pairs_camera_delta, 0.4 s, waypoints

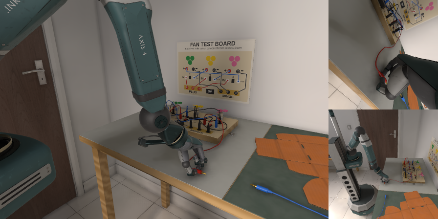R 102 189 590, 31 95 7, 63 -26 73, 0, tips 18 35 106, 19 56 108, 6 44 68. Base. Camera 364, -3 -95 -31

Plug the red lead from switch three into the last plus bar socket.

position x=-1 y=-18 z=-6 grip=-1 thumb thumb_x=+1 thumb_y=+7 thumb_z=-3 index index_x=+1 index_y=-6 index_z=-3 middle middle_x=+0 middle_y=+1 middle_z=-5 | base forward=+0 left=+0 turn_left=+0.0
